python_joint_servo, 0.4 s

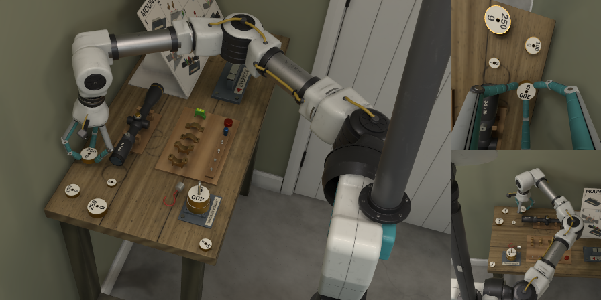R joints 101 36 -95 72 -90 83 -127, 696 -175 37, 14 0 -99, 94 -31 13, 39, tips 0 -25 198, 23 13 199, -23 13 199. Torso joints 269. Camera 179 623 1092, 13 -66 -74, -96 -28 8
arm.servo_j([1.768, 0.636, -1.650, 1.252, -1.577, 1.451, -2.213])
arm.gripper.move(0.039)
arm.move_thumb(0.000, -0.025, 0.198)
arm.move_index(0.023, 0.013, 0.199)
arm.move_middle(-0.023, 0.013, 0.199)
torso.move(0.269)

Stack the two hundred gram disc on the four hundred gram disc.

arm.servo_j([1.874, 0.745, -1.617, 1.545, -1.532, 1.561, -2.032])
arm.gripper.move(0.024)
arm.move_thumb(0.000, -0.009, 0.194)
arm.move_index(0.001, 0.001, 0.191)
arm.move_middle(-0.001, 0.000, 0.191)
